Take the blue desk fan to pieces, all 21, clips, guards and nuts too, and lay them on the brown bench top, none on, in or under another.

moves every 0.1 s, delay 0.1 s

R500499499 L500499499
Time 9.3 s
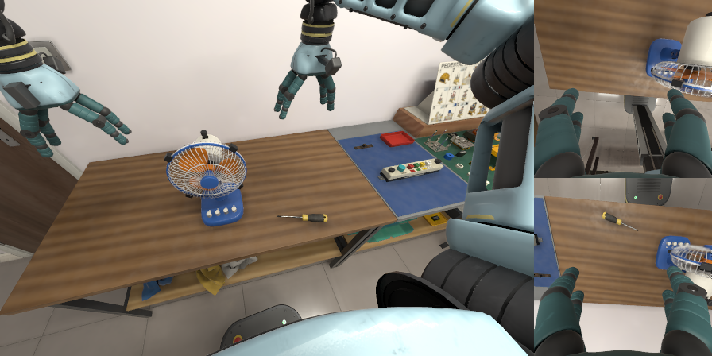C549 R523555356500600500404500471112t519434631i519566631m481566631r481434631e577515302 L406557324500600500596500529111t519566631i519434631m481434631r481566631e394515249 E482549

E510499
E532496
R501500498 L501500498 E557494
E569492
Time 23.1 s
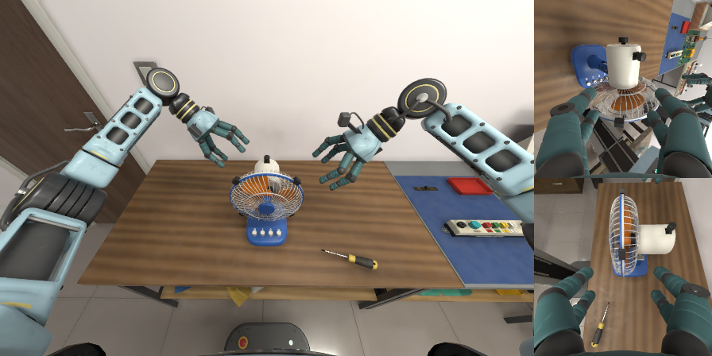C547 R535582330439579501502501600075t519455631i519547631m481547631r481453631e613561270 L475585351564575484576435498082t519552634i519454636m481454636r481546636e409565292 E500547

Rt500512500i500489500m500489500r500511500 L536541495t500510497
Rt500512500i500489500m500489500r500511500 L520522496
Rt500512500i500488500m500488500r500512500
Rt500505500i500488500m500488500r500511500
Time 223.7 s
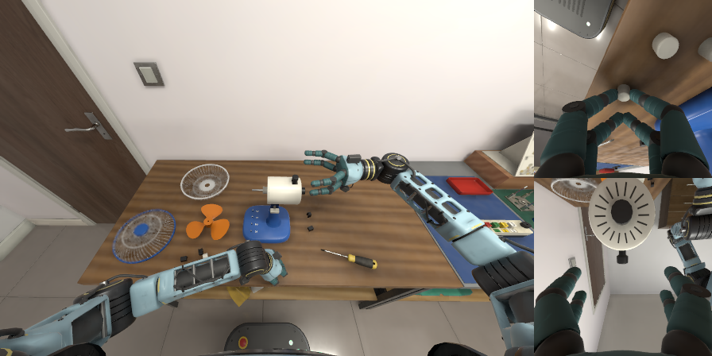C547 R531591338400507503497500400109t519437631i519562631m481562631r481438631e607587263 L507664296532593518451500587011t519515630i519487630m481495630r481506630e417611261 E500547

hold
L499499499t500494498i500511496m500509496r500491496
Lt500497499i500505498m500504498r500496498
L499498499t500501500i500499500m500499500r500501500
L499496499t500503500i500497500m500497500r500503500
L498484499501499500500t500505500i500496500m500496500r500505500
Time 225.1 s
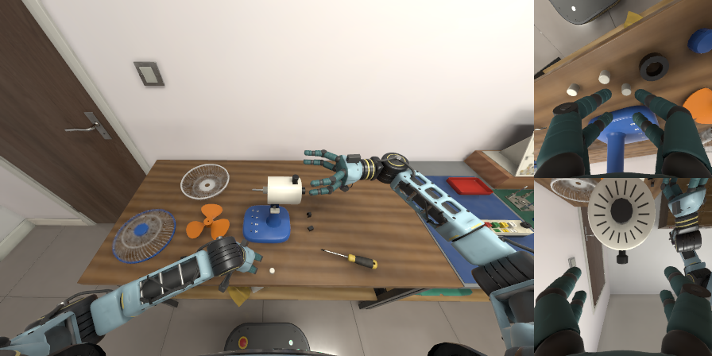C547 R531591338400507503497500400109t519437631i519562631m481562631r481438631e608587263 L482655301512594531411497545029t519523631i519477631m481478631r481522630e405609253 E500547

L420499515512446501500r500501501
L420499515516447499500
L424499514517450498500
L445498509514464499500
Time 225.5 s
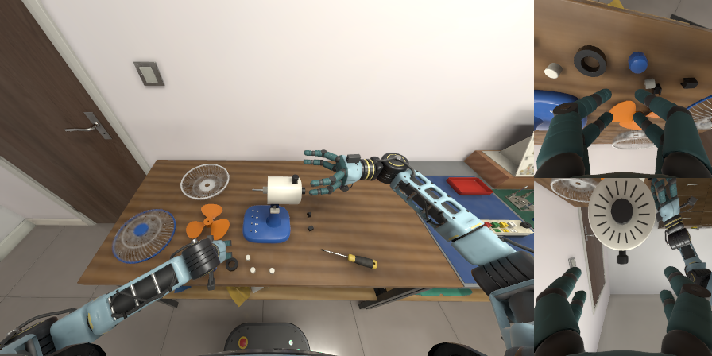C547 R531591338400507503497500400109t519437631i519562631m481562631r481438631e607587263 L455654307489590542401495485029t519523631i519477631m481478631r481522631e397606243 E500547

hold
L489499501
L497500500
hold
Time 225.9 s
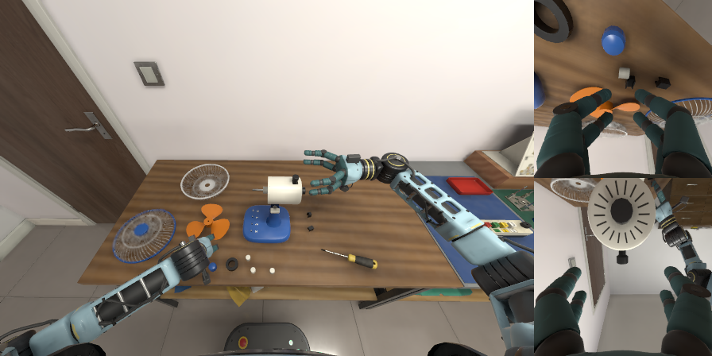C547 R531591338400507503497500400109t519437631i519562631m481562631r481438631e608587263 L441654310476585547411500455029t519523631i519477631m481478631r481523631e393604238 E500547

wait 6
L500500500
hold
hold
hold
L500509500500504500500
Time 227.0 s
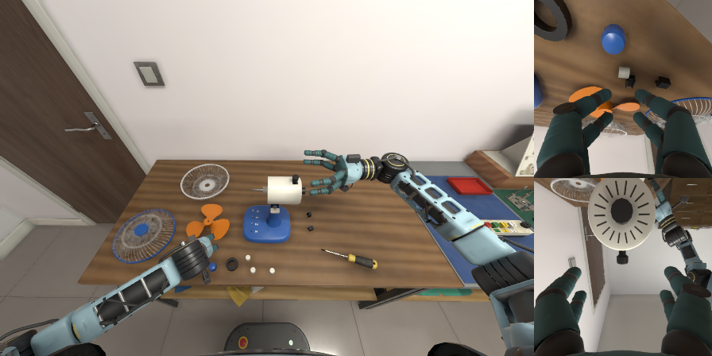C547 R531591338400507503497500400109t519437631i519562631m481562631r481438631e608587263 L441654310476585547411500455029t519523631i519477631m481478631r481523631e393604238 E500547

L500517500500507500500
L499523500500507500500
L499522499
L500519499
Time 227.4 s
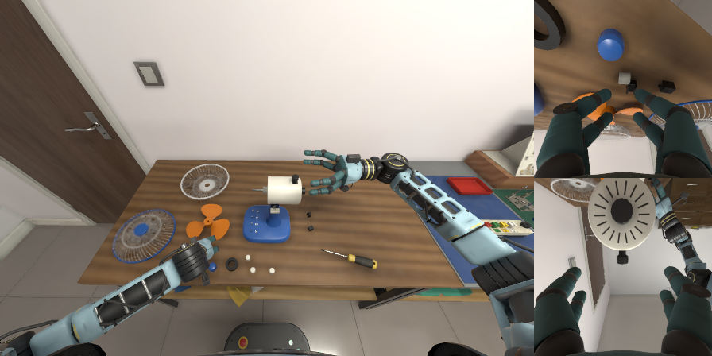C547 R531591338400507503497500400109t519437631i519562631m481562631r481438631e607587263 L441658311478585549409499460029t519523631i519477631m481478631r481523631e393604238 E500547

L500514499
L500508499
hold
hold
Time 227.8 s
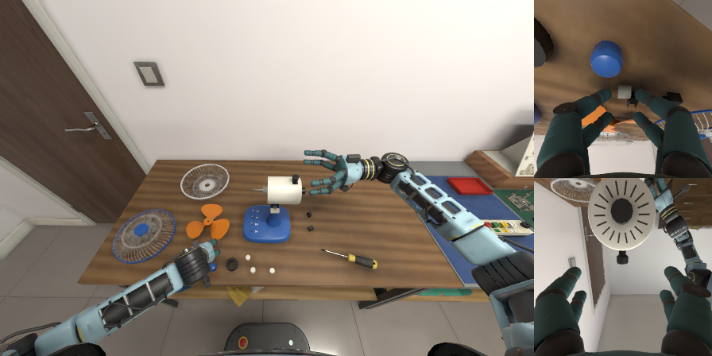C547 R531591338400507503497500400109t519437631i519562631m481562631r481438631e607587263 L441664311479585549408499461029t519523631i519477631m481478631r481523631e394604237 E500547

hold
Lt500496501i500504501m500504501r500494500
hold
Lt500496500i500505500m500504500r500494499
Lt500494500i500506500m500505500r500494500
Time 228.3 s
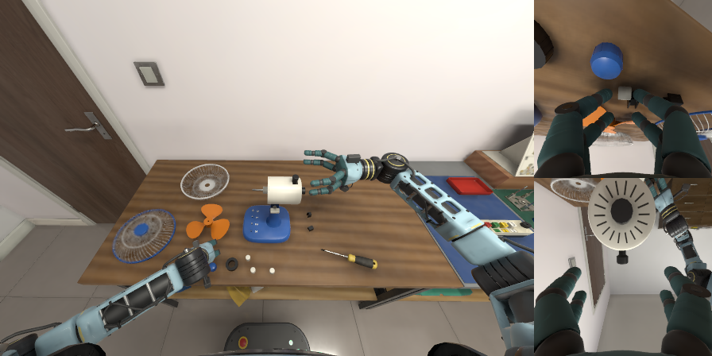C547 R531591338400507503497500400109t519437631i519562631m481562631r481438631e607587263 L441664310479585549408500461026t519521631i519478631m481479631r481520631e394604237 E500547

Lt500494500i500506500m500506500r500495500
Lt500495500i500506500r500495500
Lt500494500i500506500m500505500r500495500
Lt500499500i500502499m500505500r500495500
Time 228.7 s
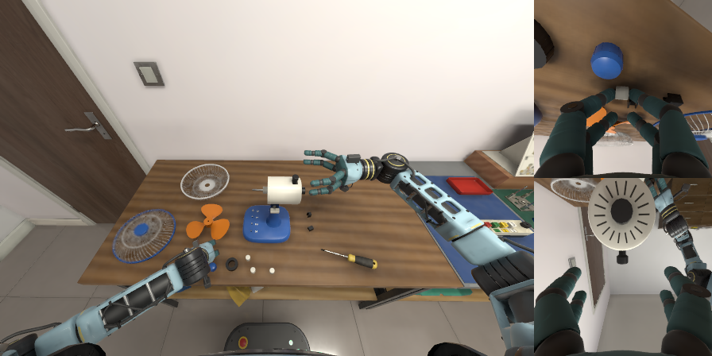C547 R531591338400507503497500400109t519437631i519562631m481562631r481438631e607587263 L441664310479585549408500461014t519514631i519483632m481486631r481513631e393604237 E500547

Lm500505500r500495500
Lm500505500r500495500
Lm500505500r500495500
Lt500497499i500504499m500503499r500498499
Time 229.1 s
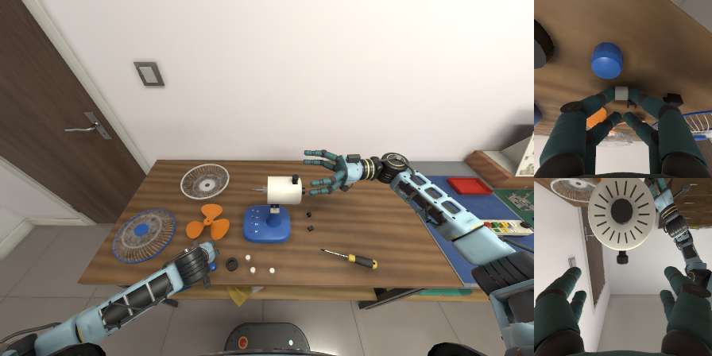C547 R531591338400507503497500400109t519437631i519562631m481562631r481438631e607587263 L441664310479585549408500461014t519513632i519483632m481491631r481508631e393604237 E500547

Lt500493497i500510496m500507496r500493496
Lt500490496i500515494m500512493r500488493
Lm500511494r500489494
L500498499t500495498i500509497m500506497r500494497
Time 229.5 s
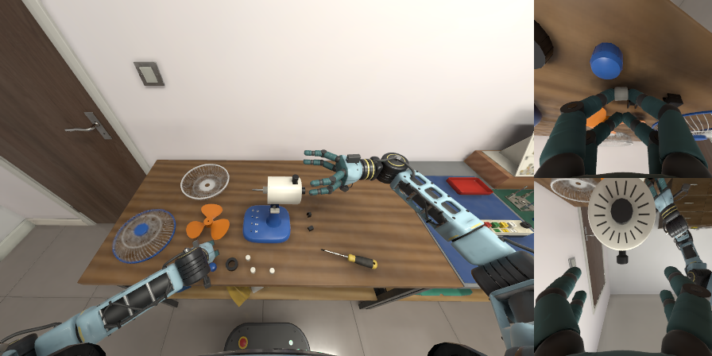C547 R531591338400507503497500400109t519437631i519562631m481562631r481438631e607587263 L441664310479585549408500461011t519512631i519484631m481494630r481505630e393604237 E500547

L500497499t500496499i500507498m500504498r500496498
L500494499
L499491499
L499487499
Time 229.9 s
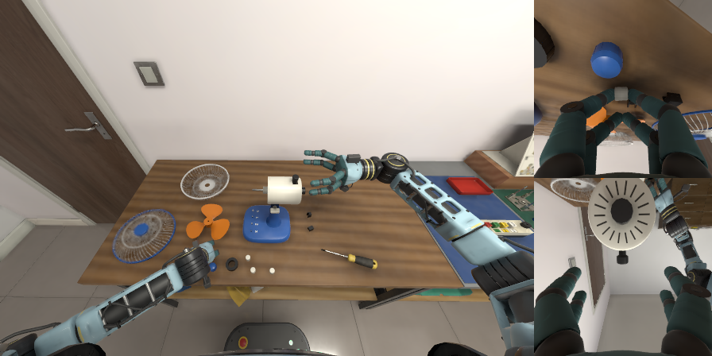C547 R531591338400507503497500400109t519437631i519562631m481562631r481438631e608587263 L441663310479585549408500461012t519512631i519484631m481493630r481506630e393604237 E500547

L499485499
L500488499
hold
hold
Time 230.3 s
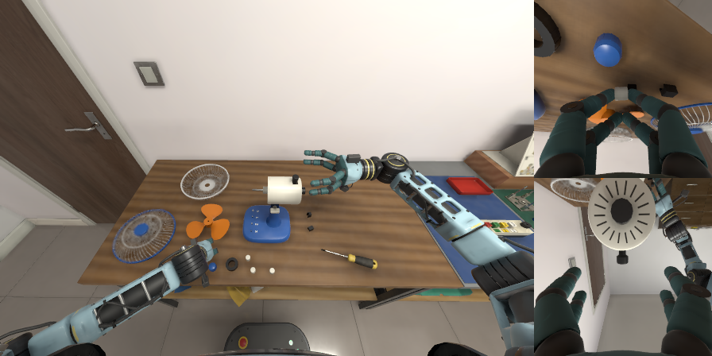C547 R531591338400507503497500400109t519437631i519562631m481562631r481438631e608587263 L441659310479585549408500461012t519512631i519484631m481493630r481506630e392603237 E500547

hold
hold
L509492499497508500500
L520486498493518500500
L540486497488536501500
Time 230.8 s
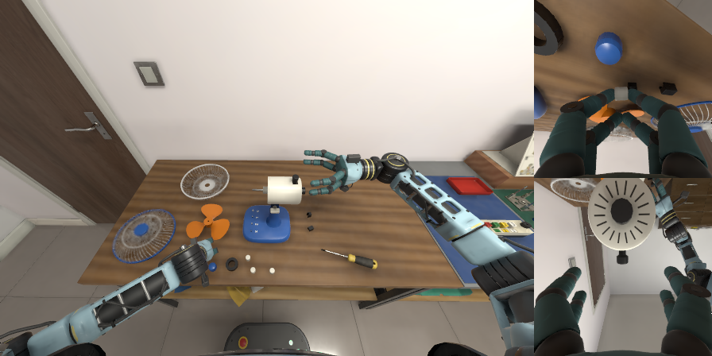C547 R531591338400507503497500400109t519437631i519562631m481562631r481438631e608587263 L442658310480585549407499463012t519512631i519484631m481493630r481506630e392603238 E500547

L556492495486552501500
L568498494487564500500t500494498i500509497m500506497r500494497
L573500494490569497500i500511496m500508496r500492496
L575501493494571494500t500493497i500512496m500509496r500491496
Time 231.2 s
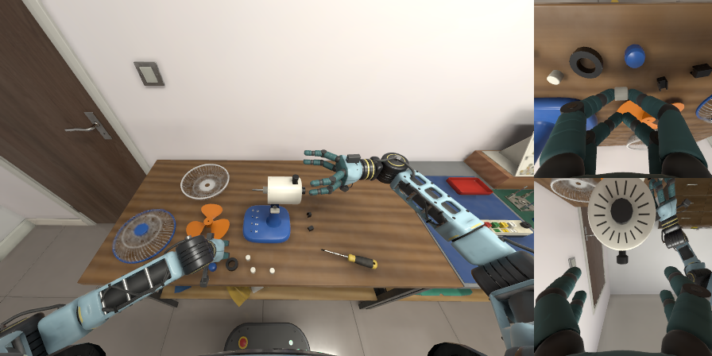C547 R531591338400507503497500400109t519437631i519562631m481562631r481438631e608587263 L458655309501591540401496512011t519512631i519484631m481493630r481506630e393603246 E500547

L575501493499571492500t500492496i500514495m500510495r500490495
L574502493504570489500t500491496i500515494m500512494r500489494
L570504494508565486500t500491496i500516494r500488494
L553512496508550487500
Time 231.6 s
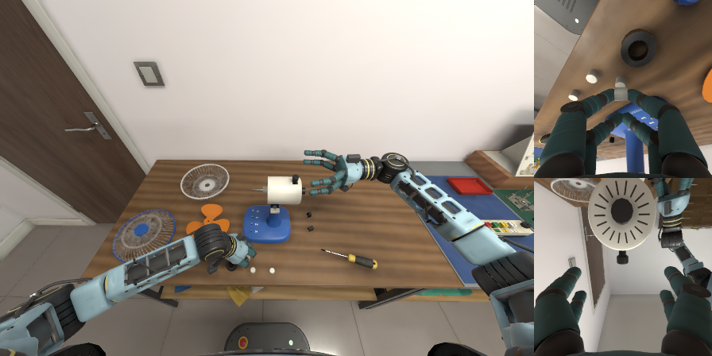C547 R531591338400507503497500400109t519437631i519562631m481562631r481438631e608587263 L484656306534592522440503580010t519511631i519485631m481494630r481505630e399603257 E500547

L534521497507532490500
L517523498504516494500
L506518498
L501510499501502499500
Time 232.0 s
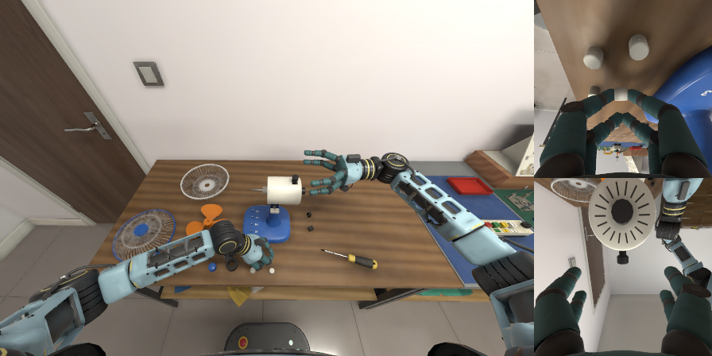C547 R531591338400507503497500400109t519437631i519562631m481562631r481438631e607586263 L499661305551585509483501598010t519511631i519485631m481494630r481505630e404604263 E500547

Lt500492497i500513495m500510495r500490495
Lt500495499i500509497m500506498r500495498
L500500499t500496499i500507498m500504499r500496499
hold
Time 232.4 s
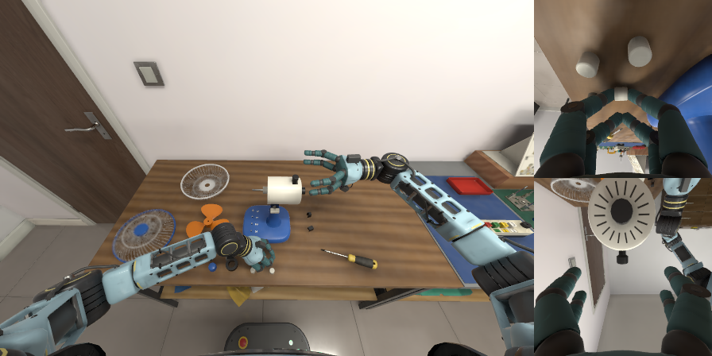C547 R531591338400507503497500400109t519437631i519562631m481562631r481438631e607587263 L499664305552585508484500599010t519511631i519485631m481494630r481505630e405604263 E500547

Lm500505498
Rt500513500i500488500m500488500r500512500 Lt500498499i500504499m500503499r500498499
R500499499 L499499499t500500501i500501500m500500499r500500499
Rt500513500i500488500m500489500r500511500 L498498499t500502500i500498500m500498500r500502500
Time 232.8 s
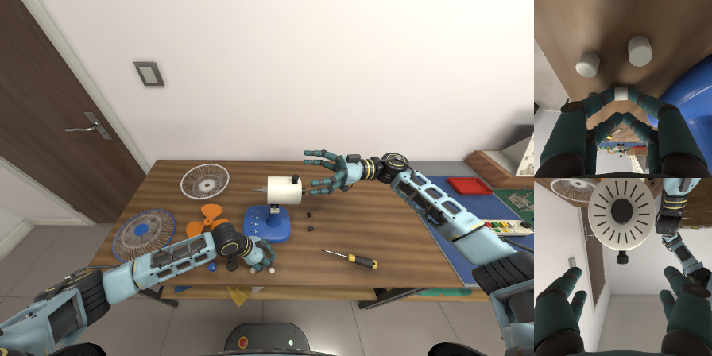C547 R531591338400507503497500400108t519438631i519562631m481562631r481439631e607587263 L499664305552585508484500599011t519512631i519484631m481493631r481506631e405604263 E500547

Rt500512500i500489500m500490500r500511500 Lt500504500i500496500m500496500r500504500
R500500498t500513501i500488500m500489500r500511500 L499490499t500510499i500490499m500487500r500514500
Rt500512500i500488500m500489500r500511500 L500477499t500521499i500479499m500476500r500525500
Rt500512500i500488500m500489500r500511500 L499460500498498499500t500529500i500470500m500466501r500535501
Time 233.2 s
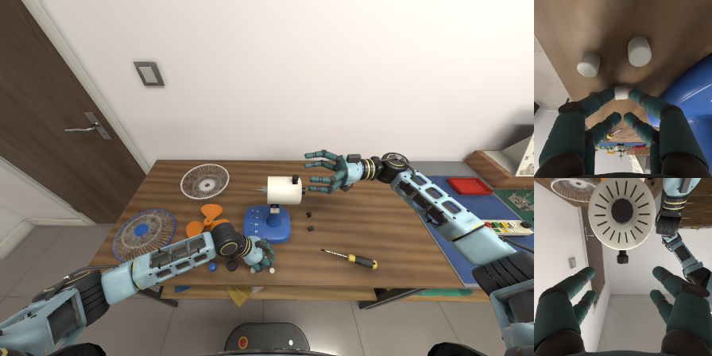C547 R531591338400507503497500400070t519458631i519545631m481546632r481455631e607586263 L499663305552585508484500599021t519517631i519480631m481488631r481511631e405604263 E500547

R500499499t500512500i500488500m500489500r500511500 L497445501496494499500t500535500i500464500m500461500r500539500e492490506
Rt500510500i500488500m500488500r500512500 L494435502493490498500t500529500i500469500m500466500r500534500e491488507
Rt500505500i500490500m500488500r500511500 L492430502491487497500t500518499i500483499
Rt500503500i500495500m500495500r500506500 L492430504489483496500
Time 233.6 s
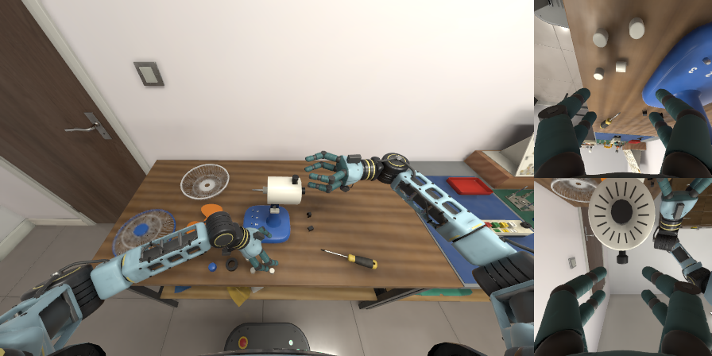C547 R532591338400507503497500400042t519473631i519531631m481533632r481468631e608586263 L498647305552585508479504598095t519555632i519444632m481448632r481552632e402601265 E500547

Rm500498499r500502499 L492434506486480496500
Rt500505499i500493498m500493498r500507498 L493441510481474495500
Rt499500500i500498500m500497500r500502500 L495449513477468494500
Rt500499500 L496458518472462493500
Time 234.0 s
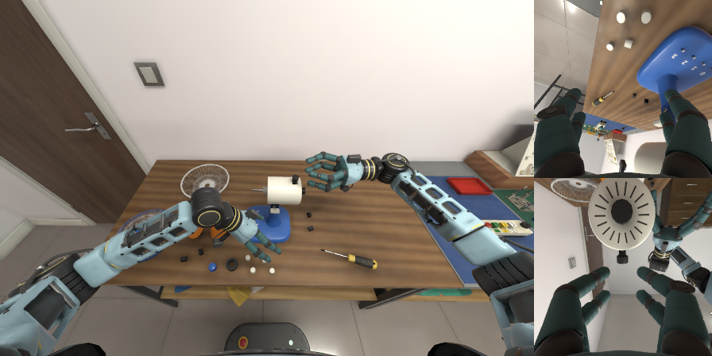C547 R532591338400507503497500400034t519475631i519526631m481527631r481474631e608587263 L496628307554584508462516591109t519563631i519437631m481437631r481562632e400597268 E500547

L497466522467456492500
Ri500501500m500501500 L498473525463452491500
L499476527460449491500
L499478527459448492500
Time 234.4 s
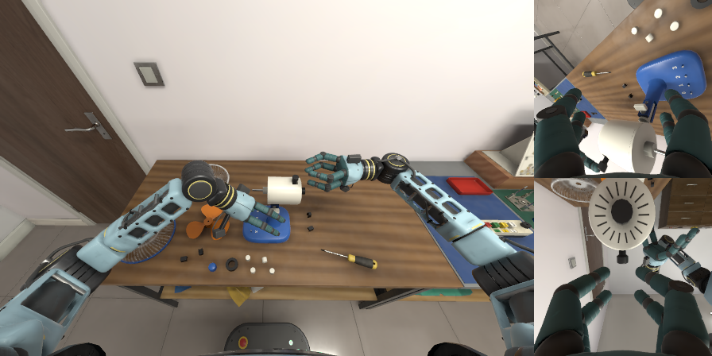C547 R532591338400507503497500400033t519475631i519524631m481524631r481476631e608586263 L495613314558581505427549548109t519563631i519437631m481437631r481563631e404596272 E500547

L499478527458448492500
L499479527457449493500
L499479528456450493500
L499479528455450493500
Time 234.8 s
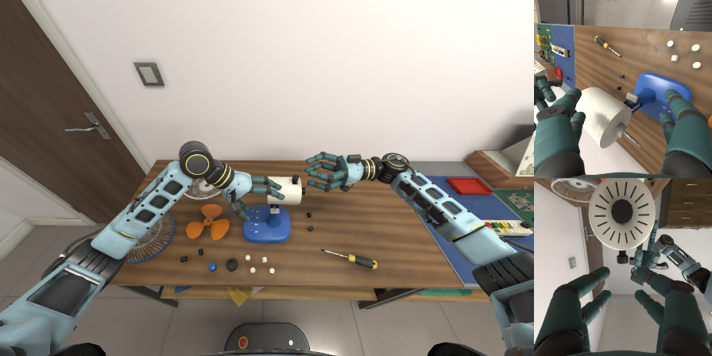C547 R532591338400507503497500400033t519475631i519525631m481525631r481475631e608586263 L495605324563578502426561473109t519563631i519437631m481437631r481563631e409597276 E500547

L499479527455451494500
L499479527454451495500
L499479527453452495500
L499482522461460496500
